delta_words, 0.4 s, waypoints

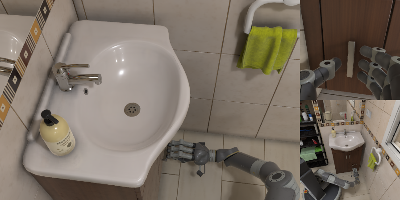R 25 1586 723, -98 10 14, -10 -99 1, 35, tips 0 -30 176, 30 28 178, 0 28 178, -30 28 178. Camera 1709, -4 84 54, 100 5 0

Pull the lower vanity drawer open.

R left 18 down 1 away 3 tipaway 0 open 1t500500500i500500500m500500500r500500500
